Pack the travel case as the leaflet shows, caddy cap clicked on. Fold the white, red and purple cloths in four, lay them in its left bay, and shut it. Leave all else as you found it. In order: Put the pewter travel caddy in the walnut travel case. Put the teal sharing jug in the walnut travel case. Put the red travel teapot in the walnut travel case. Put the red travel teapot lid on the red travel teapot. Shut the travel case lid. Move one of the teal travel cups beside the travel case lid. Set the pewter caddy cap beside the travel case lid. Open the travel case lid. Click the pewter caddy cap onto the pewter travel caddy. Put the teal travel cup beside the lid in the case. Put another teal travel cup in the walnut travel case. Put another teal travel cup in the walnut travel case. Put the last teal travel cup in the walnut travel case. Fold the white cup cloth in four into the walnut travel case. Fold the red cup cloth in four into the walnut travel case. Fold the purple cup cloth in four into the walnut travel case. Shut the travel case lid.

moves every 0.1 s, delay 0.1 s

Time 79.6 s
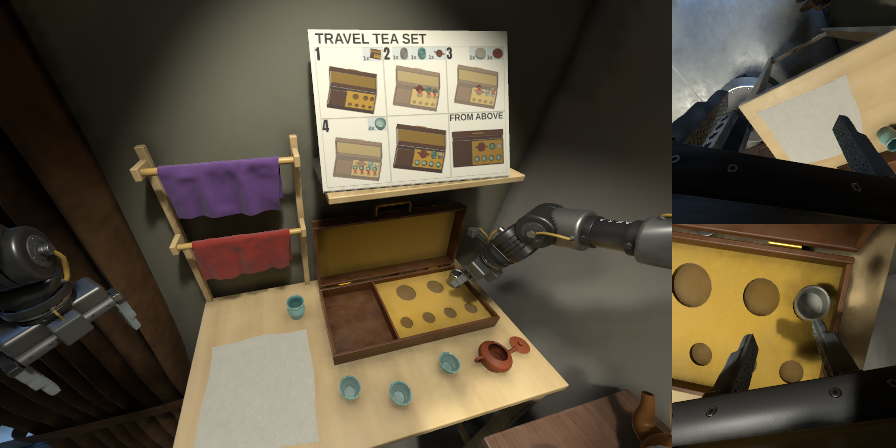C535 R595645383478593531582500558058e633553311 L398605305500600500545500589110e361514260 E486535

R469494485e499496501
R461493481e496494504
R461493481
R462493480
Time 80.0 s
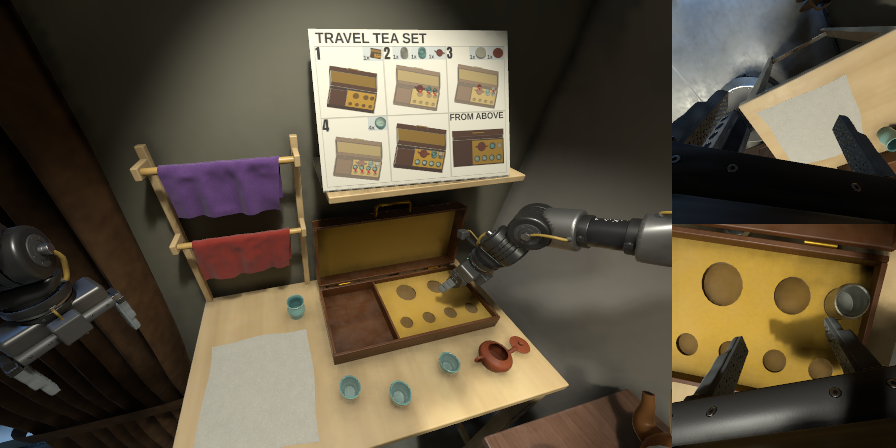C535 R583642377479593531582500558085e633551312 L398605305500600500545500589110e362514260 E486535

R462493482
R458496485500501500500
R455499489500502500500e477496523
R452500491e472496526
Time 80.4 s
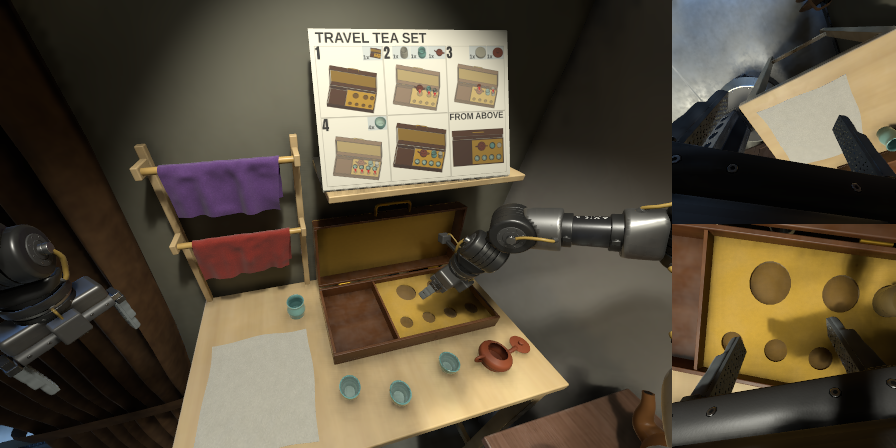C535 R566640371479593531582499557085e628550317 L398605305500600500545500589110e361514260 E486535

R451500490499502500500e468497527
R452500490499502500500e464497527
R453500491500502500500e462498526
R453500491500502500500e459499525
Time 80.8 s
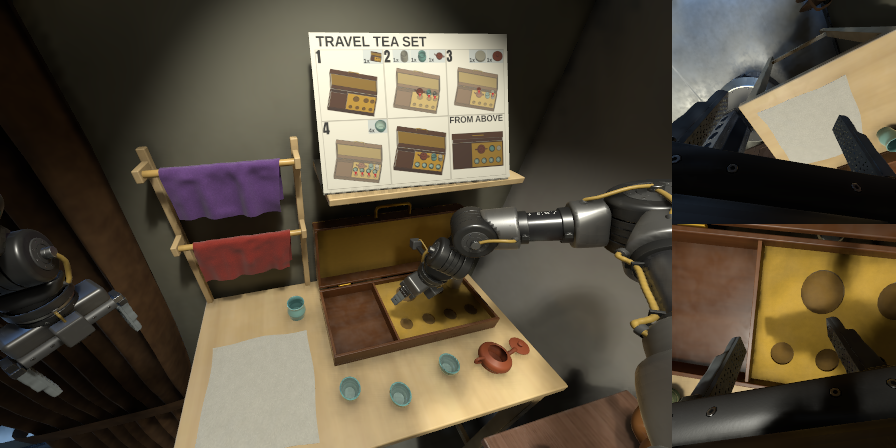C535 R547641367480593531584500554085e616549327 L398606305500600500545500589110e361514261 E486535

R452499490500503501500e456497524
R453500490
R452500490500502500500
R452500490500502500500
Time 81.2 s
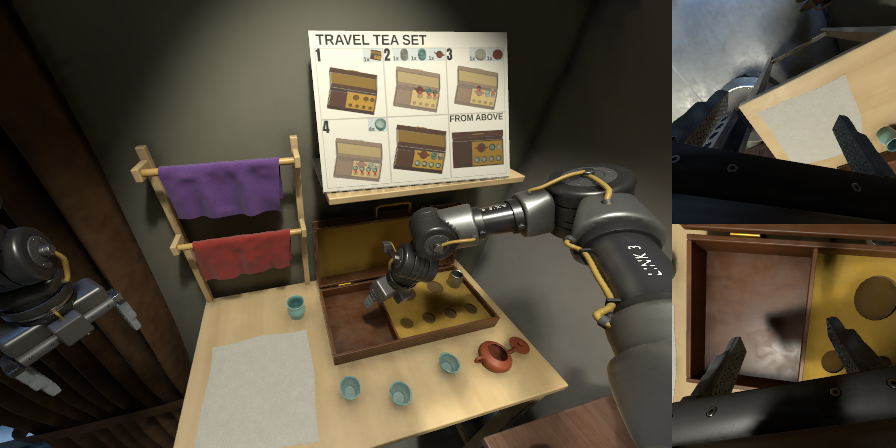C535 R527641363481593532586500552085e598549337 L398606305500600500545500589110e362514260 E486535

R452499491500503500500
R453499491500503500500e445497512
R453500491500502500500
R458502496
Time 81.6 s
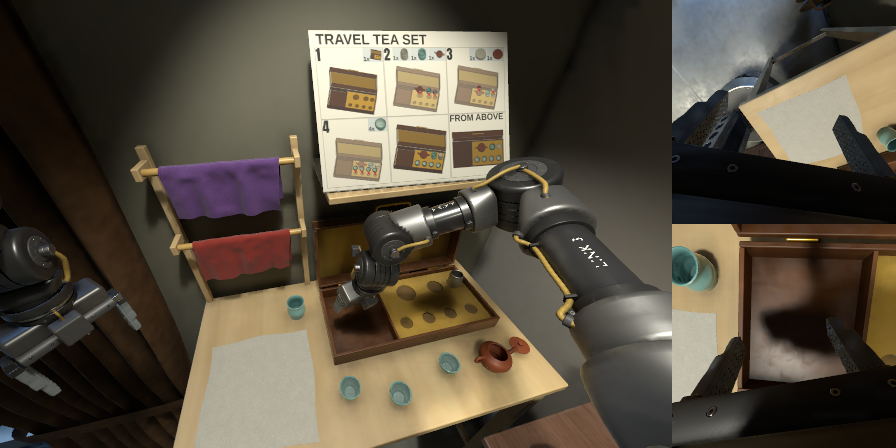C535 R508641359482593533588500548085e577548343 L398605305500600500545500589110e362514260 E486535

R463504500
R466506502
R467507503
R466506503e467504498
